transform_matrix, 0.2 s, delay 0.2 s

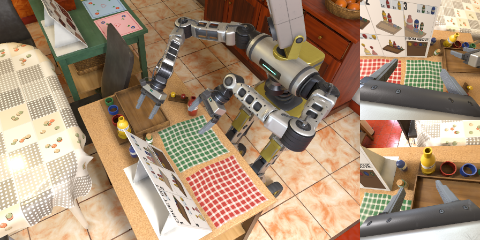R 572 -254 126, 63 13 -77, 21 -98 0, 78. L 467 -4 255, 62 -17 -77, -26 -97 0, 110. Base. Camera 933 584 1181, -34 -52 -78, -84 55 0
right matrix: 0.747 0.215 0.629 0.572 0.167 -0.977 0.135 -0.254 0.643 0.004 -0.766 0.126; gripper: 0.078
left matrix: 0.741 -0.261 0.618 0.467 -0.200 -0.965 -0.168 -0.004 0.641 0.001 -0.768 0.255; gripper: 0.110
base: 0.000 0.000 0.000

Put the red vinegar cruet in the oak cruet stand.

right matrix: 0.515 0.741 0.430 0.481 0.570 -0.671 0.474 -0.247 0.640 0.001 -0.769 0.132
left matrix: 0.743 -0.260 0.617 0.467 -0.200 -0.966 -0.166 -0.004 0.639 0.000 -0.769 0.255
